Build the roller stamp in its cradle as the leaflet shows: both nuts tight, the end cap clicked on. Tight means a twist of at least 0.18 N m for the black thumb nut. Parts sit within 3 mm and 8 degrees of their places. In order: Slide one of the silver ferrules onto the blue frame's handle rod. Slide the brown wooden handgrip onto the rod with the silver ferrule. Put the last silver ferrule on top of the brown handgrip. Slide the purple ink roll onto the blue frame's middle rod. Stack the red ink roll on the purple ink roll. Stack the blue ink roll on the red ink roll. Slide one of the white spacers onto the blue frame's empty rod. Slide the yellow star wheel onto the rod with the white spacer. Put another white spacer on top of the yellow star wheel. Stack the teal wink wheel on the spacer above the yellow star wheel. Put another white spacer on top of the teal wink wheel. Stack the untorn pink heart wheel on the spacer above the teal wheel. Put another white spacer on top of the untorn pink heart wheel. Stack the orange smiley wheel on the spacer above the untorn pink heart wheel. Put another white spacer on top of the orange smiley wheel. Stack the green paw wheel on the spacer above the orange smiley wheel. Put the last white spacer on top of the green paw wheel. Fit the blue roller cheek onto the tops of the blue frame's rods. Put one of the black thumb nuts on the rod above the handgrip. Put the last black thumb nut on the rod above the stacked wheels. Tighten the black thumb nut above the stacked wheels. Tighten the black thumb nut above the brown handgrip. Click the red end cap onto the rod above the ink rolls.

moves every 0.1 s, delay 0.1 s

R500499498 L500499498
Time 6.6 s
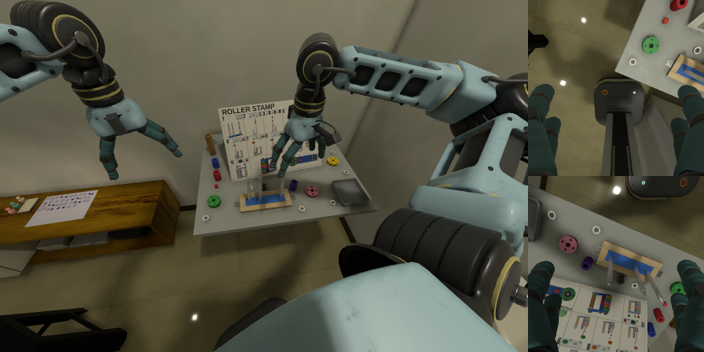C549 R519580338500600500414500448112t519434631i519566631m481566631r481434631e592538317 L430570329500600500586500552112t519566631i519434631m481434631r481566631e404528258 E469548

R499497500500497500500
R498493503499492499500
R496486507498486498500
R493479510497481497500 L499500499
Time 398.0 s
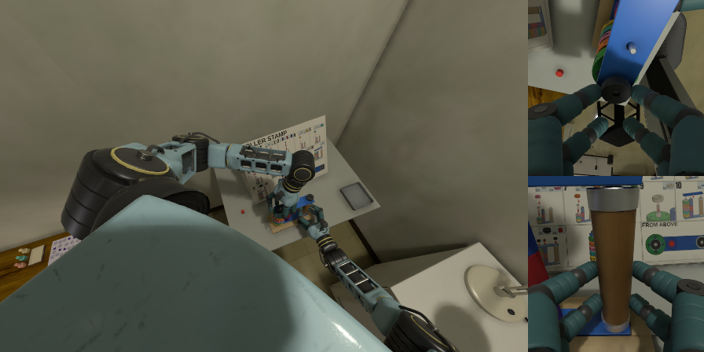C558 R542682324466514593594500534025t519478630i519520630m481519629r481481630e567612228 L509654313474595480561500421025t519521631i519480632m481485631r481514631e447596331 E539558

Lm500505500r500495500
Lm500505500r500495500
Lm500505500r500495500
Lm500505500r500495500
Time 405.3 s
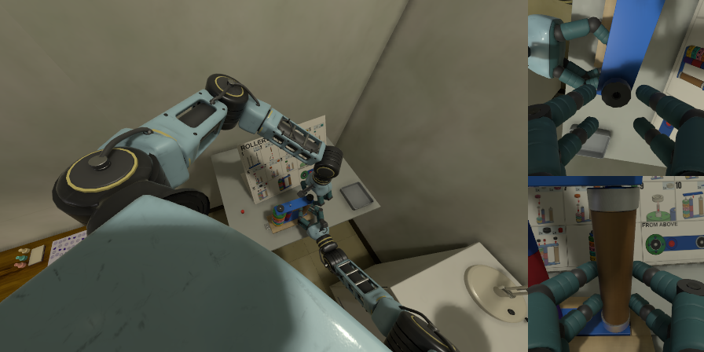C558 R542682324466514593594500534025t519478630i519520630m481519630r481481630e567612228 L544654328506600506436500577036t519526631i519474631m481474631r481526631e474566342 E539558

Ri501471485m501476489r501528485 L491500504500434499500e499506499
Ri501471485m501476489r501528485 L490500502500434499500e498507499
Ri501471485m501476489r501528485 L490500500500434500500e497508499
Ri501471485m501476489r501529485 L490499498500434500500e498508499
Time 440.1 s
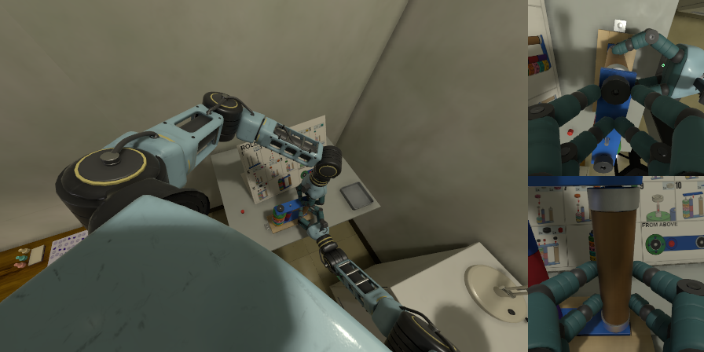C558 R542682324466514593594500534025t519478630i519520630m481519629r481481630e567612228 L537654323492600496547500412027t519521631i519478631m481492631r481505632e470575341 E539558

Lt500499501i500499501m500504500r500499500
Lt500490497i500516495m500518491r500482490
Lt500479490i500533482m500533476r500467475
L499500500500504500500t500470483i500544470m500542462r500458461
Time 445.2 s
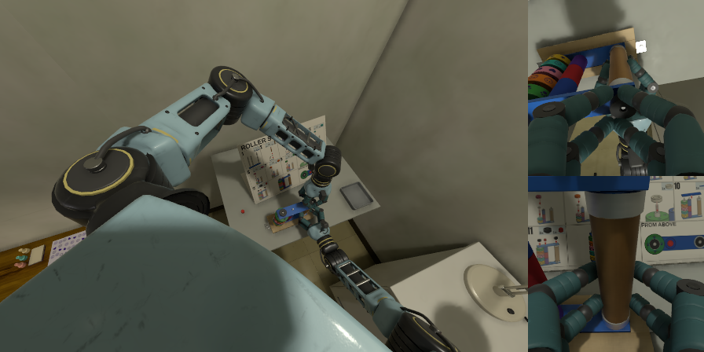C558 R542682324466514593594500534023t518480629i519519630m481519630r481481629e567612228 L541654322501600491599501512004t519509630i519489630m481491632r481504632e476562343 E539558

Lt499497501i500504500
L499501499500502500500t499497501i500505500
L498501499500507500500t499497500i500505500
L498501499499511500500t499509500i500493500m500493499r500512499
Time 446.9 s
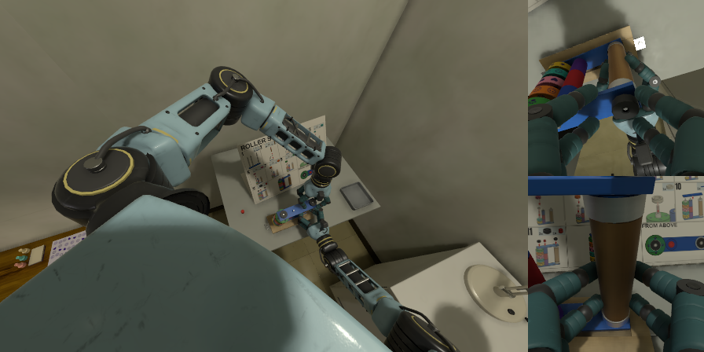C558 R542682324466514593594500534022t519481629i519519630m481519629r481481629e567612228 L541655321500600491600500501033t518525631i519475631m481475631r481525631e476562342 E539558

L500481500
L499481500
L499486499
hold
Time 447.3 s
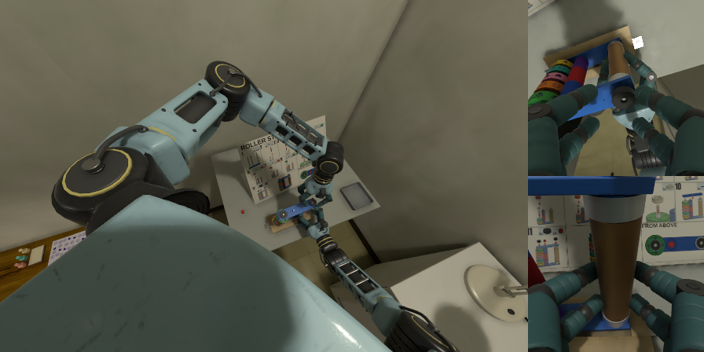C558 R542682324466514593594500534022t519481629i519519630m481519629r481481629e567612228 L541649321500600491600500501033t518525631i519475631m481475631r481525631e475560343 E539558

L500498499500500500500
hold
hold
R500500498
R500499497
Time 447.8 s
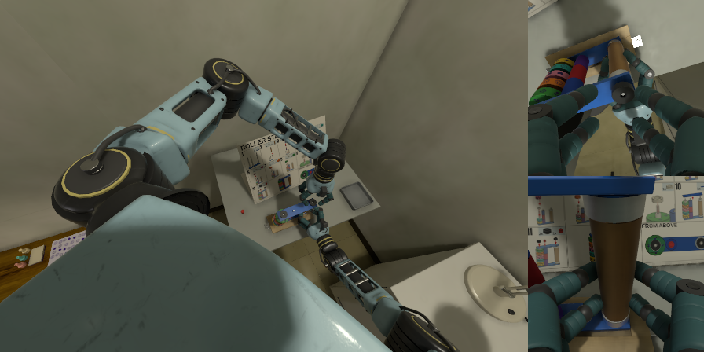C558 R542682324466514593594500534022t519481629i519519630m481519629r481481629e567612228 L541648321500600491600500501033t518525631i519475631m481475631r481525631e474559343 E539558

R500499496
R501500495
R501500495
hold
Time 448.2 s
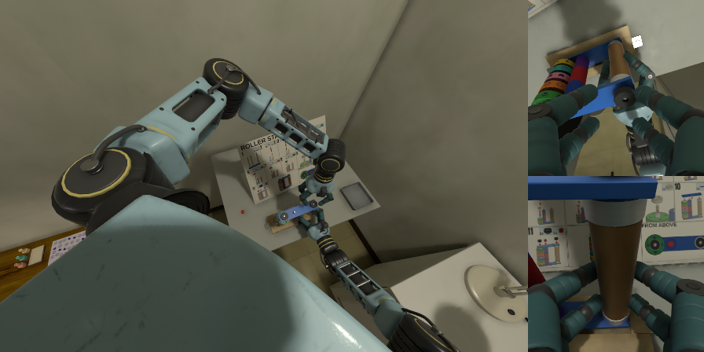C558 R542682323466514593594500534021t519481629i519518630m481519629r481481629e568612227 L541648321500600491600500501033t518525631i519475631m481475631r481525631e474559343 E539558

R500500497498500499500
R499500499497500498500
R499500501495500498500i499478490m499478490r499523490
R498500502494500498500
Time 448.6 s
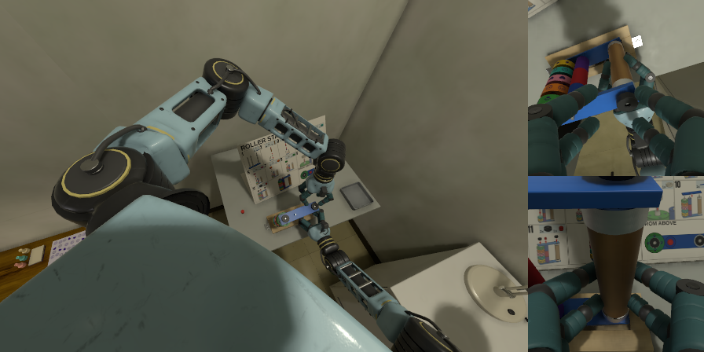C558 R542682323466516593594500534021t519481629i519518629m481518629r481481629e569612226 L541648321500600491600500501033t518525631i519475631m481475631r481525631e474559343 E539558

R498501503494500498500
R498501503494500497500
R498501503494500497500
R498501502494500498500
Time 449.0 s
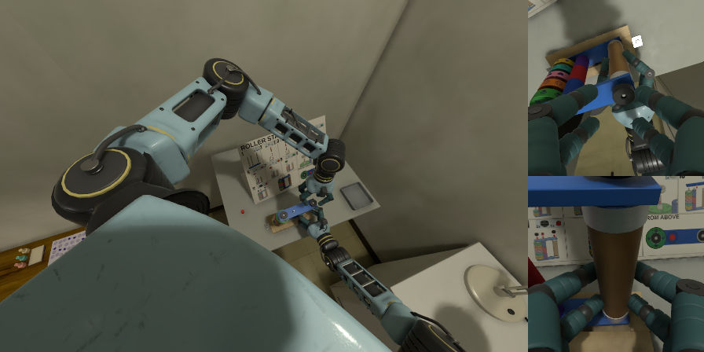C558 R542682324467524591594500534021t519481629i519518629m481518629r481481629e572611225 L541648321500600491600500501033t518525631i519475631m481475631r481525631e475559343 E539558

R498502502494500498500t500511496i499479491m499479491r499523490
R498502502495500498500 L499500500
R498502502
hold
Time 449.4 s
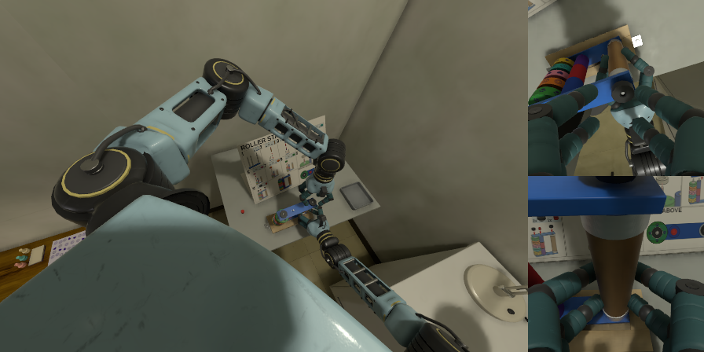C558 R541682325468530590594500534020t519482629i519517629m481518629r481481629e574611224 L541648321500600491600500501033t518525631i519475631m481475631r481525631e474559344 E539558

hold
hold
Ri499481492m499479491r499522491 L498499500501497500500t500508500i500492500m500492500r500508500
Rt500510497i499481492m499479491r499522491 L497499499501493500500
Ri499481492m499479491r499522491 L497499499501490500500
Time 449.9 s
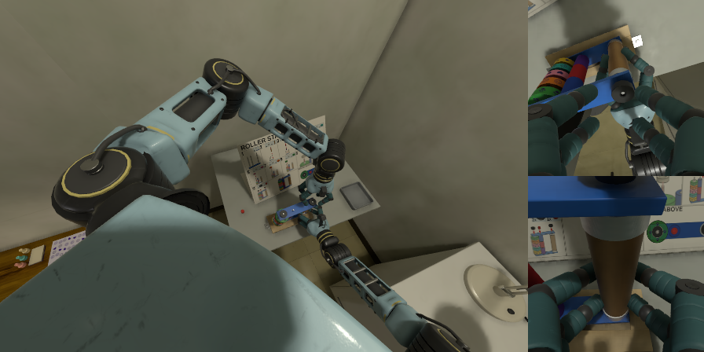C558 R541682325468531589594500534019t519482629i519517629m481518629r481481629e574611224 L541648321500600492600500501036t518526631i519474631m481474631r481526631e474559344 E539558

Ri499481492m499479491r499522491 L496499498501488500500e498496501
L496499498501487499500e498495501
Rt500509497i499482493m499480492r499521492 L495498498502486499500
Ri499482493m499481492r499520492 L495498498502485500500
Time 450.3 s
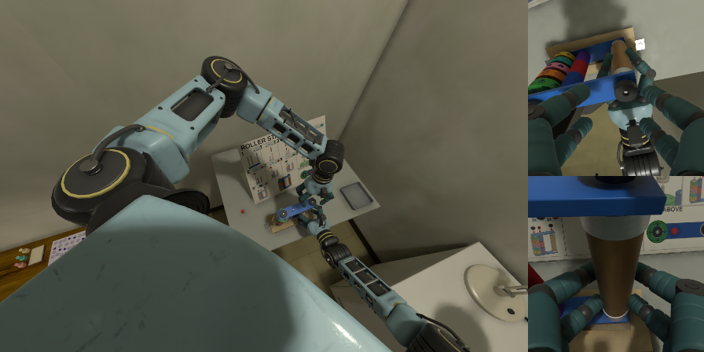C558 R541682325468531589594500534019t519482629i519517629m481518629r481481629e574611224 L540647321501600493599500515049t518533631i519468631m481468631r481532631e474558344 E539558

L495498498502484500500
Ri499483493m499482492r499520492 L495499497502482500500
Rt500508497i499483493m499482493r499520492 L495499497502481500500
Ri499483493m499482493r499520492 L494499497502481500500
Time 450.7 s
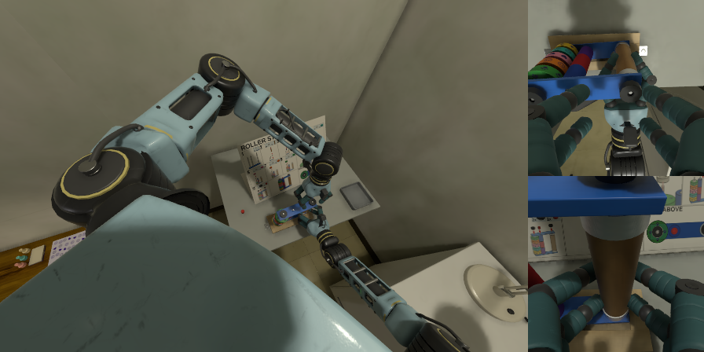C558 R541682325468531589594500534019t519482629i519517629m481518629r481481629e574611224 L538647320503600496594499533049t518533631i519468631m481468631r481533631e472557345 E539558

Ri499483493m499482493r499520492 L494499497502480500500
Ri499483494m499482493r499520492 L494499497502480500500
L494499497502479500500
L494499497503478500500
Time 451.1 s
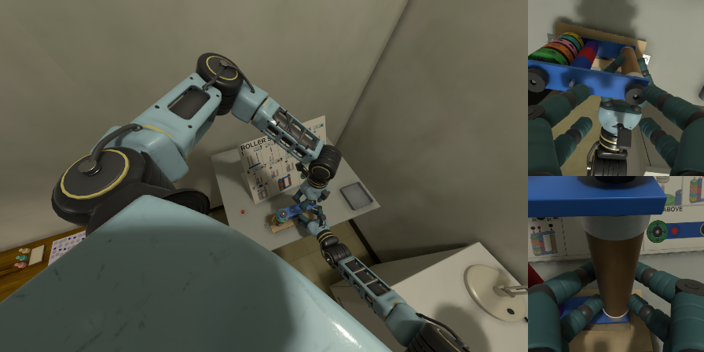C558 R541682325468531589594500534020t519482629i519517629m481518629r481481629e574611224 L537647319504600499584497555049t518533631i519468631m481468631r481533631e471557345 E539558

L494499497503478499500e501497500
L494500496503478499500
L493500496502477499500
L493500496502477500500
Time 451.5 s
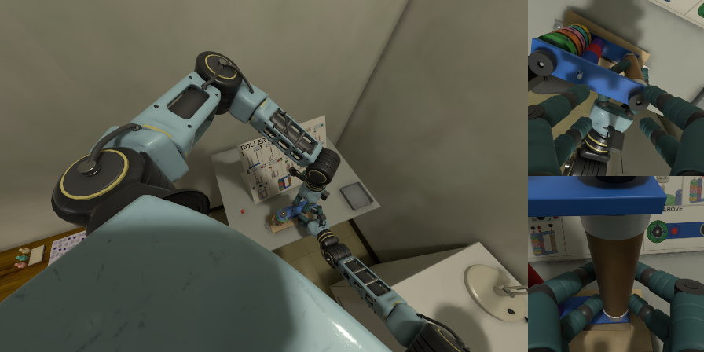C558 R541682325468531589594500534019t519482629i519517630m481518629r481481629e574611224 L535646318504600504566495575049t518533631i519468631m481468631r481533631e471556345 E539558

L494500497502477500500
L494501497503477500500
L494501497503478500500
Rt499507498i499484494m499483494r499519493 L494502496503478500500
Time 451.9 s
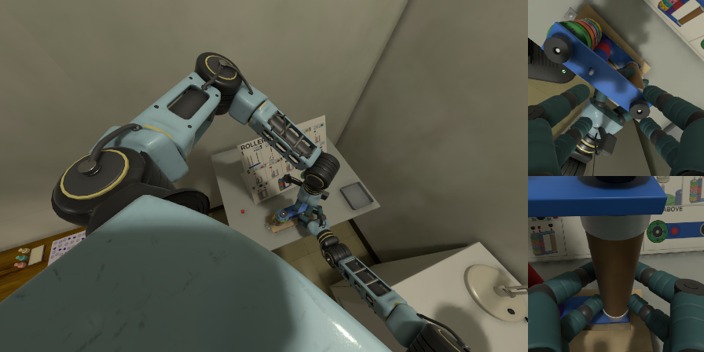C558 R541682325468531589594500534019t519482629i519517630m481518629r481481629e574611224 L533646317503600507543492590049t518533631i519468631m481468631r481533631e471557345 E539558

L494502497502478500500
L494502497502479500500
L494502497502479500500
Rt500507498i499485494m499484494r499518493 L494502497502480500500
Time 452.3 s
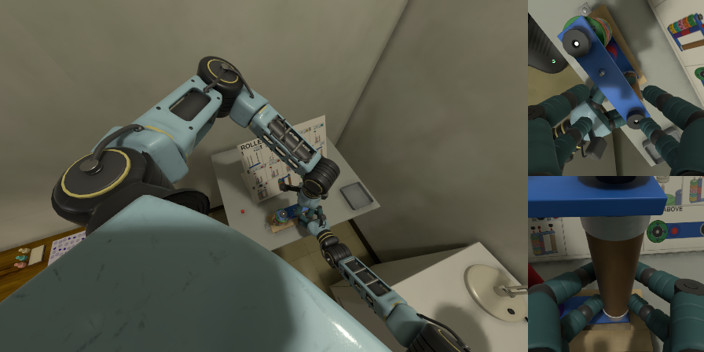C558 R541682325468531589594500534020t519482629i519517630m481518629r481481629e574611224 L531647316500599511518489598049t518533631i519468631m481468631r481533631e472559345 E539558

L494502497502481499500
Ri499485494m499484494r499518493 L495502497502482499500
Ri499486494m499484494r499518493 L495502498502483500500e504500499
Ri499486494m499484494r499517493 L496502498502483500500e506501498
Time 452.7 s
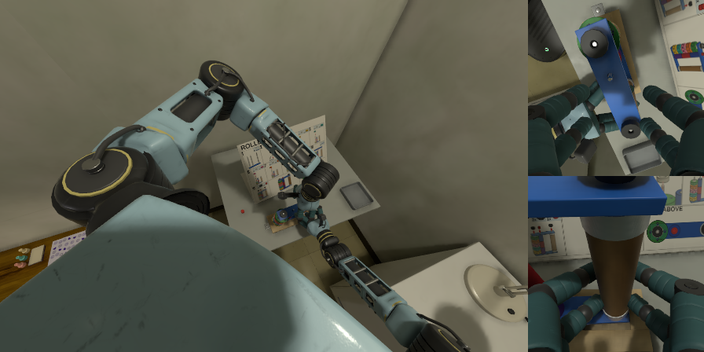C558 R541682325468531589594500534020t519482629i519517630m481518629r481481629e574611224 L529648315498599513495487599049t518533631i519468631m481468631r481533631e472561344 E539558

Ri499486494m499484494r499517493 L496502498502484500500
L496502498502486500500
L496502498502487500500
Ri499485494m499484494r499518493 L496501498501488500500
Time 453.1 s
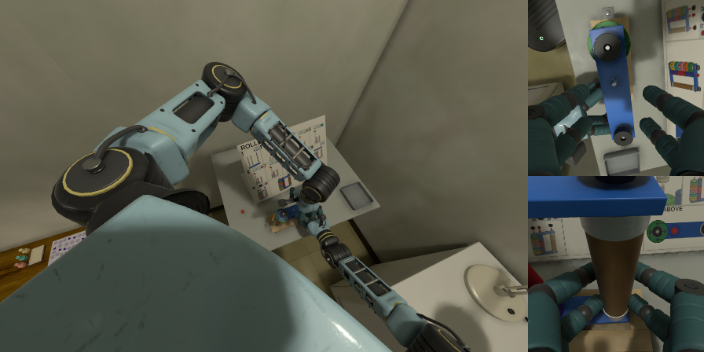C558 R541682325468531589594500534020t519482629i519517630m481518629r481481629e574611224 L528648314495599515476484596049t518533631i519468631m481468631r481533631e473561344 E539558

L496501498501490500500
L497501499501493500500
hold
hold
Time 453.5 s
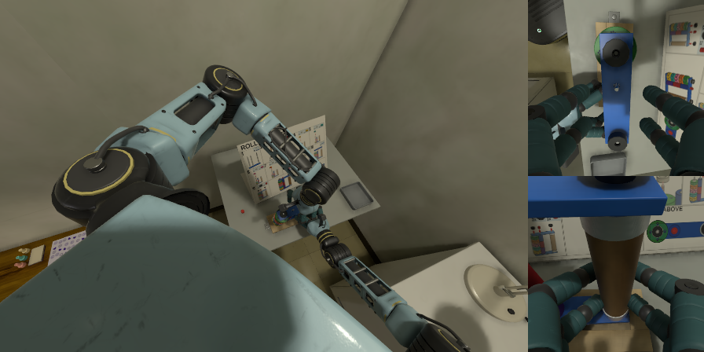C558 R541682325468531589594500534020t519482629i519517630m481518629r481481629e574611224 L527649313493598516464483592049t518533631i519468631m481468631r481533631e473562344 E539558

hold
hold
hold
L499500501
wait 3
L499506501
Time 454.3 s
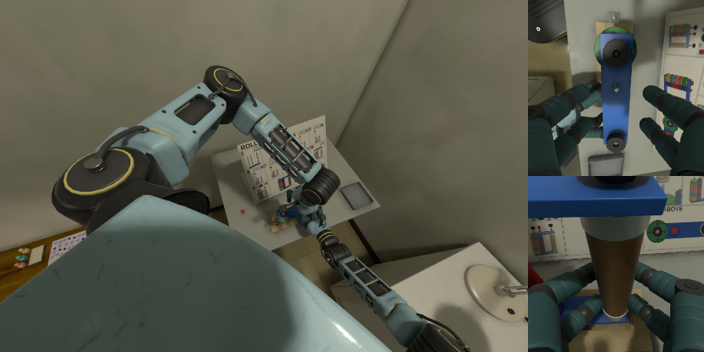C558 R541682325468531589594500534020t519482629i519517630m481518629r481481629e574611224 L527649313493598516463482591049t518533631i519468631m481468631r481533631e473562344 E539558

L499512502
L498517503
L498518504
L498519503
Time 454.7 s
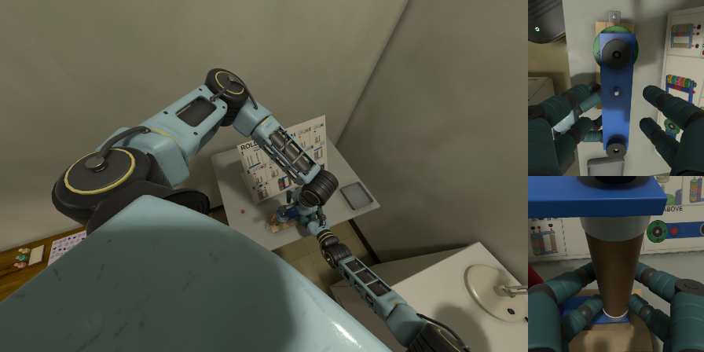C558 R541682325468531589594500534020t519482629i519517630m481518629r481481629e574611224 L527652314493598516463482591049t518533631i519468631m481468631r481533631e474564343 E539558

L498518503
L498513502
hold
hold
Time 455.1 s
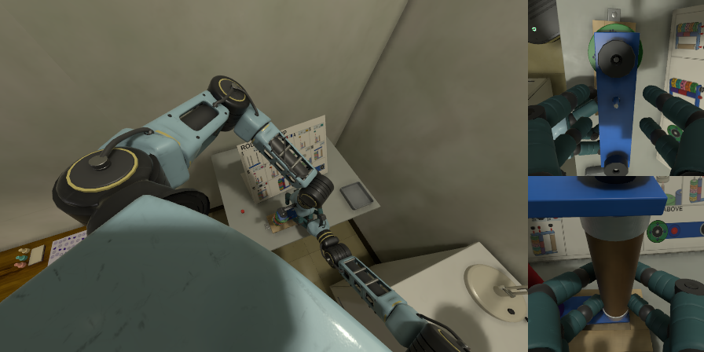C558 R541682325468531589594500534020t519482629i519517630m481518629r481481629e574611224 L526658315493598516463482591049t518533631i519468631m481468631r481533631e474567343 E539558

Lt500494500i500506500m500506500r500494500
Lt500488500i500512500m500512500r500488500
Lt500494500i500505500m500505500r500494500
Lt500492498i500514496m500514497r500487497
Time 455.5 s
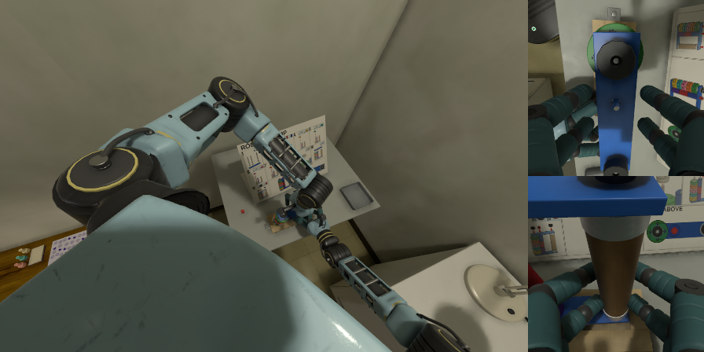C558 R541682325468531589594500534020t519482629i519517630m481518629r481481629e574611224 L526659315493598516463482591040t518528631i519472632m481472631r481529631e474568343 E539558

Lt500482494i500529488m500529489r500472489
Lt500471487i500542476m500542476r500459477
Lt500471486i500543474m500543474r500457475
hold
hold
